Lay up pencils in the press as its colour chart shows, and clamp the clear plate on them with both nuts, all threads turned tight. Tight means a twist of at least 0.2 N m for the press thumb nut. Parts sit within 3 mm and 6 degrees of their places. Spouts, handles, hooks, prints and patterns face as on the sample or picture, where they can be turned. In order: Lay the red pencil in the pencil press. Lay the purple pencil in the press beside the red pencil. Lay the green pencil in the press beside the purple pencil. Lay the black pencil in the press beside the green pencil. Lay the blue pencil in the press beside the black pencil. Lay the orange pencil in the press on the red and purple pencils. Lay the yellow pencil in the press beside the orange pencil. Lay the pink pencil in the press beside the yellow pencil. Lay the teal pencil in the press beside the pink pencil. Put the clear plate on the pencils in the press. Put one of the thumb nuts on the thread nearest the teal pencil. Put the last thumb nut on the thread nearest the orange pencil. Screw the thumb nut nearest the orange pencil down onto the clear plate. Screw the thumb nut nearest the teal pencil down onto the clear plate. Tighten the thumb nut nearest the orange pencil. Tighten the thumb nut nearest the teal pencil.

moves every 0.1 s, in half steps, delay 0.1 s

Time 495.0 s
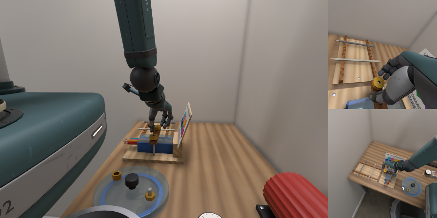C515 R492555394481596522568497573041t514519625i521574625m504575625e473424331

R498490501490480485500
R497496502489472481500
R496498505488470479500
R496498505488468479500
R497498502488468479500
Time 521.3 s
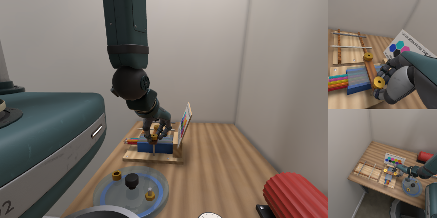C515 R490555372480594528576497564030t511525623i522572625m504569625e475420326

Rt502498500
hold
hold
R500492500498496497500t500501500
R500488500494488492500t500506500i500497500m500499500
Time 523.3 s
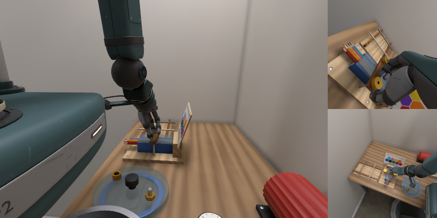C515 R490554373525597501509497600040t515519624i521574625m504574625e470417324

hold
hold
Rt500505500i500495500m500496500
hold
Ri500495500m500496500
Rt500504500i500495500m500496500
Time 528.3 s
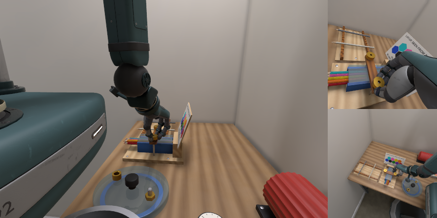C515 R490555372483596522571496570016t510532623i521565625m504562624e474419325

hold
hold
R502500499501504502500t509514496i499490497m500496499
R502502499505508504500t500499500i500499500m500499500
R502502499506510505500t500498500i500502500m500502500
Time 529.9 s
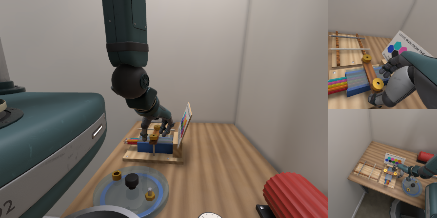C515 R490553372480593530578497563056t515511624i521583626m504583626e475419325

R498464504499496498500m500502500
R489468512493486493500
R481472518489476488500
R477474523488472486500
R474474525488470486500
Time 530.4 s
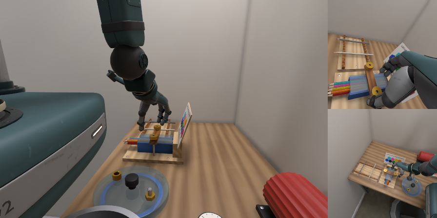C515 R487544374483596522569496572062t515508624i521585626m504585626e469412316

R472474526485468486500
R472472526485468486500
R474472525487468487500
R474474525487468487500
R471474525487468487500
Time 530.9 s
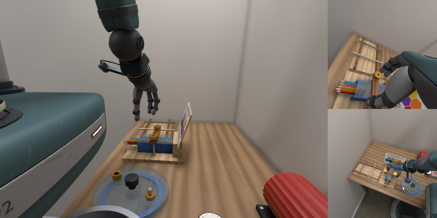C515 R481537380491599506545499589062t515508624i521585626m504586626e463408311

R471474525487468487500
R471474525488468486500
R471474525488468486500
R476478521489472488500
R480482516490478492500
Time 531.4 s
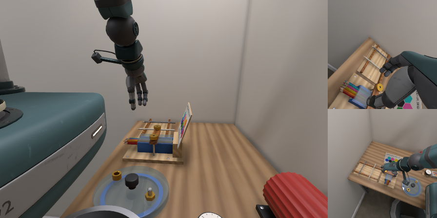C515 R475531386504600493517506598062t515508624i521585626m504586626e459407308

R488490511495486496500
R493496505
R497500499500500500500
hold
R502502499501502502500t500506500i500494500m500495500
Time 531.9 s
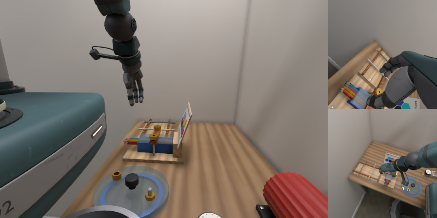C515 R473529388507599491509509599062t515508624i521585626m504586626e458406308

R510510490505512504500i500490500
R521522481508522509500i500496500m500495500
R526528475511530512500t500504500i500496500m500495500
R530532472511532512500t500504500m500495500
R530532472513532513500t500499500i500499500m500499500
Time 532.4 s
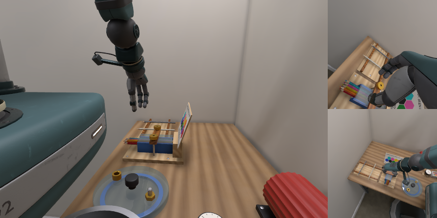C515 R477533384500600496526504596048t515515624i521578626m504579626e459407309

R530532472513532513500t500506499i500495499m500498499
R531532471513532513500t500502500i500499500m500499500
R531534471513532513500t500506500i500496500m500497500
R531534471513532513500t500500501i500501500m500499500
R530532470511530512500i500501500
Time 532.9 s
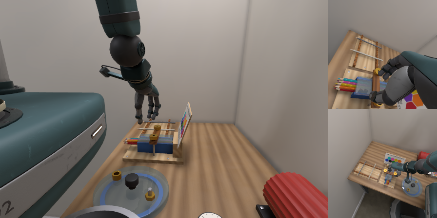C515 R484542378489599510553497585039t515520624i521574625m505575625e464410313

R529532471511530512500
R526532475511528512500t500499500i500501500
R519530482508520509500
R512528489505510504500
R505528494
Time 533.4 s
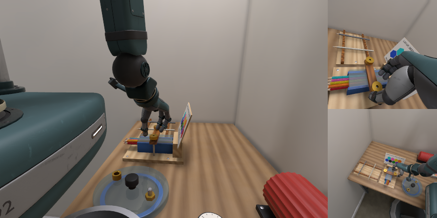C515 R489550372483596522571497570042t515518625i521575625m505575625e471415320

R503528498
R502518499500500500500
hold
hold
hold
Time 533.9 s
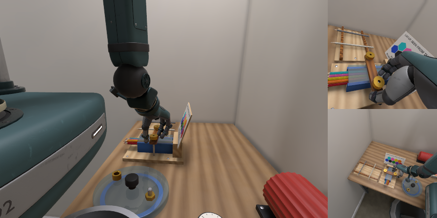C515 R490555372483596523572496569042t515518625i521575625m505575625e474419325

Rt500506500i500495500m500495500
hold
R500500500t500506500i500495500m500495500
Rt500505500i500495500m500495500
Rt500505500i500495500m500495500
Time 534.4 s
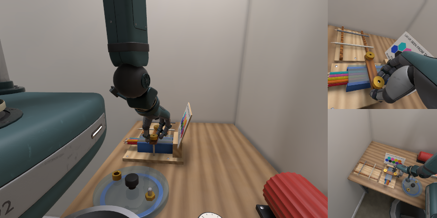C515 R490555372483596523572496569031t515524625i521570625m505570625e474419325

Rt500505500i500495500m500495500
Rt500505500i500499500m500495500
Rt500505500i500501500m500495500
Rt500500499m500495500
Rt500507498i500494499m500499499
Rt501519494i499486496m500495497
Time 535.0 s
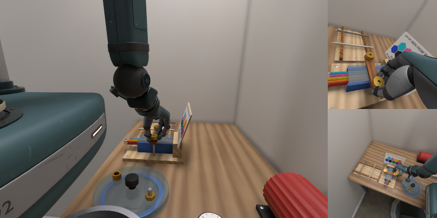C515 R490555372483596523572496569022t515529625i521568626m505563626e474419325

Rt502523493i499485496m500494497
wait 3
R500500500495490493500
R499498503491480487500
R498498504489474483500t502522492i499485495m500493497
R498498504488472482500t501520493
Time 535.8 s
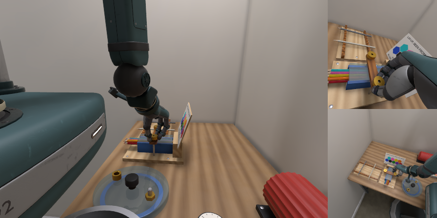C515 R490555372486597518567496574018t516531625i521566626m504563625e474419325

R498498504488472482500t500523491i500484495
R498498504488472482500t499526490i500482494m501493497
R498498504489474483500t499529488i499480493m501493497
R498498504491480487500t497528488i499480493
R498498504495488493500
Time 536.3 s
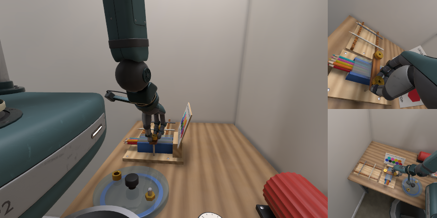C515 R490555372499600505546496589017t519531624i521566625m504561624e472418324

hold
hold
R497498502499492496500
R495498503496486491500
R495500503495480486500
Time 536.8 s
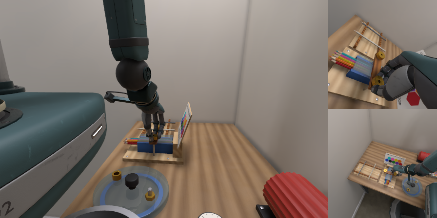C515 R490555372503600503539496592016t517531624i521566625m504560624e472418324

R493500505495478486500
R493498505497482488500t497528489
R495498503496486491500
hold
R495500503501496497500
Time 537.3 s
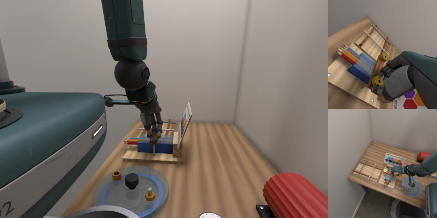C515 R490555372513599500524497597016t518531624i521566625m504559624e471417324

hold
hold
R494500502499492496500
R494500502498484489500
R492500503497480485500
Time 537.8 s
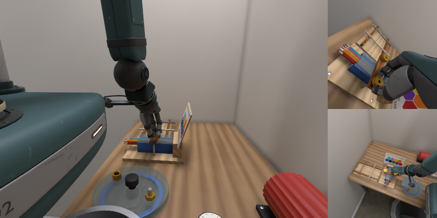C515 R490555372516599500521496598016t516531624i521566625m504560624e471418324

R492500503497480485500
R491500501498482487500
R491500501499484488500
R494500502t497528488
hold
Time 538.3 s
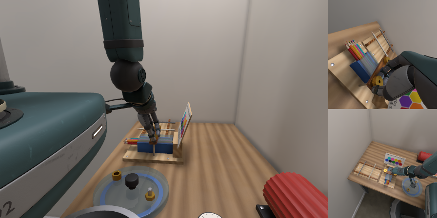C515 R490555372528596502505496600017t516531624i521566625m504560625e470418325

hold
Rt498515495i500490497m500497498
Rt501500500i500500501m500499500
Rt501498500i500502500m500502500
Rt501497500i500505500m500504500
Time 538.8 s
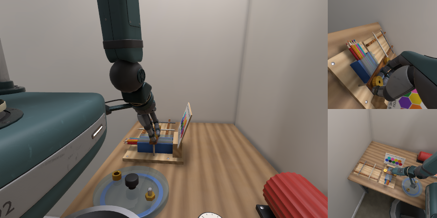C515 R490555373528596503504496600018t515530624i521566625m504561625e470418325

Rt500490499i500511499m500512499
Rt500487499i500514499m501515499
Rt499490500i500508500m500511500
Rt499496500i500500501
Rt500500501m500500501
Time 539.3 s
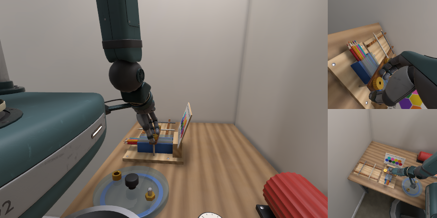C515 R489555373528596503504496600046t516517624i521580625m504576624e470418325

Ri500497500
R499494498t500501500
R499484498
R497474502
R492468506499500503500
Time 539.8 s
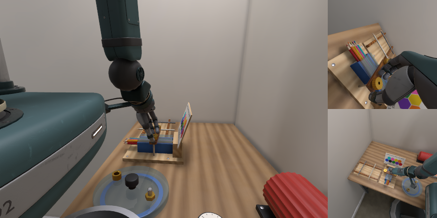C515 R489553373528596503504496600044t515517625i521576625m504576625e469417324

R474474515498500508500
R449490532499502516500
R431502545499502520500
R423506550500504522500
R420506550500504522500
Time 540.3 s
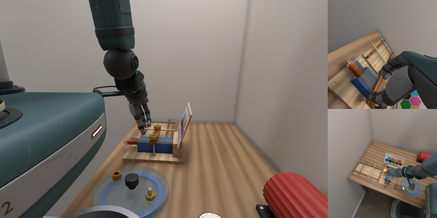C515 R480549379519598501505498600044t515517624i521576625m504576625e464414321

R419508548497504521500
R427510542498504518500
R443514534500504514500
R463520520501504509500
R479526512501502504500
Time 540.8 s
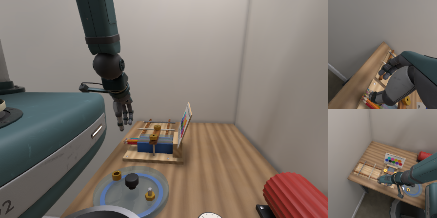C515 R461552390502600500509500600044t515517624i521576625m504576625e457417328

R489532505
R494536502
R497536499
R500536500
R502528499500500500500
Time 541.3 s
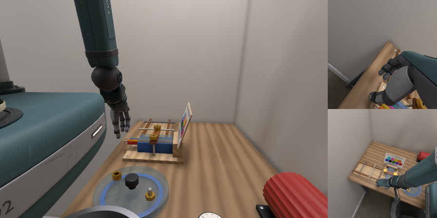C515 R458560392500600500510500600044t515517624i521576625m504576625e456424335

R502514499
hold
hold
R506500498
R512500499501500497500
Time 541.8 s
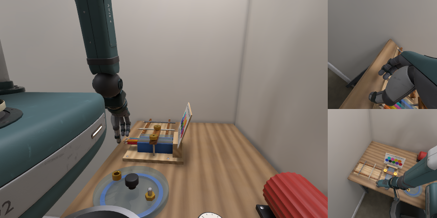C515 R458564392500600500510500600044t515517624i521576625m504576625e456427338

R512500499
R509498499
R506498498
R506500498499500498500
hold
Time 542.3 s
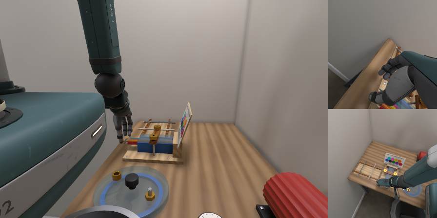C515 R460564392501600500510500600044t515517624i521576625m504576625e458426338

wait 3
R503500501
hold
hold
Rt498501500
hold
R499498498
R493492500
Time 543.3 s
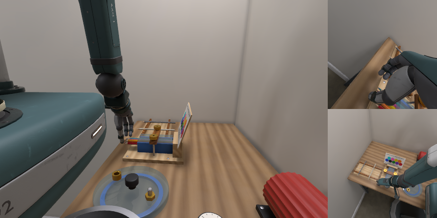C515 R461564392502600499510500600043t516517624i521576625m504576625e458427338

R487480499501500502500t497500500
R492456496t498500500
R502436489t500499500
R524440479500498493500t501500500
R548460467501496487500
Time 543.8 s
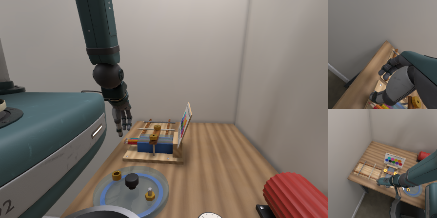C515 R460555391501600500510500600043t514518624i521576625m504576625e457420331

R567480459500496483500
R577490453501496480500
R582494449501496477500
R580496450501496477500
R572498456500496478500
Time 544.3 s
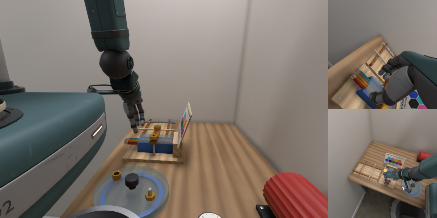C515 R477549380517599502506497600043t515517624i521576625m504576625e463414322

R558498465500498483500
R536498478500500490500
hold
hold
R503500501
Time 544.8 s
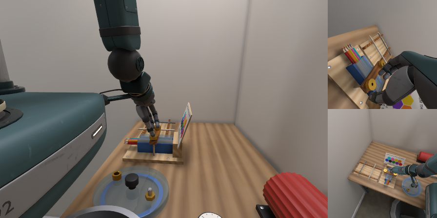C515 R489549373528596503504496600043t515517624i521576625m504576625e468413319

R503502501
R500512500
R500522500
R500528500
R500526500
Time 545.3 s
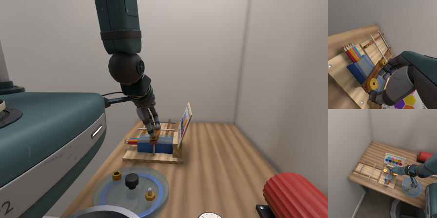C515 R489551373528596503504496600043t515517624i521576625m504576625e469415322

R500516500
hold
hold
hold
Rt501505500i500495500m500495500
hold
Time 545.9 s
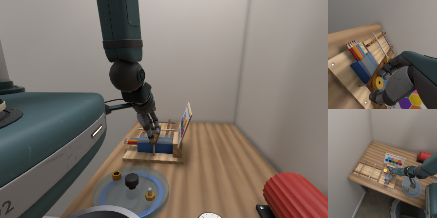C515 R490555373528596502504496600043t515517624i521576625m504576625e470418325

Rt500505500i500495500m500495500
Rt500504500i500495500m500495500
Rt500504500i500495500m500495500
Rt500504500i500495500m500495500
Rt500505500i500495500m500495500
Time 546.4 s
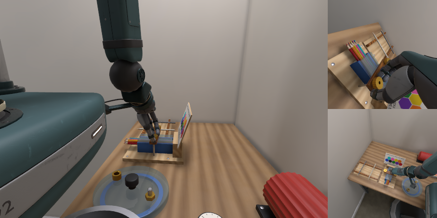C515 R490555373528596502504496600029t515524625i521568625m504568625e470418325

Rt500505500i500495500m500495500
Rt500505500i500499500m500495500
Rt500500499m500495500
Rt500503499i500496499m500499499
Rt501513496i499489497m500497498
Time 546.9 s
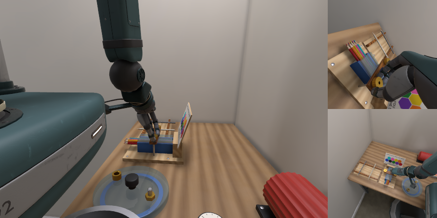C515 R490554373528596503504496600021t515527625i521566626m504561626e470418325

Rt502525492i499483494m500493496
Rt503531488i499479492m500490496
Ri499479492
hold
Rt503529489m501492496
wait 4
R497498499
hold
hold
R500498500502508506500
R502498499503518515500
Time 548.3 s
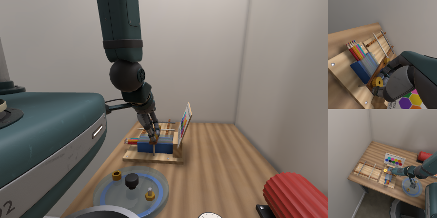C515 R489555373528596502504496600017t515530624i520564625m504560625e470418325

R502498499505526521500
R503498498505528521500
R504498499505530521500
R504498499505530521500
R503498498505526518500
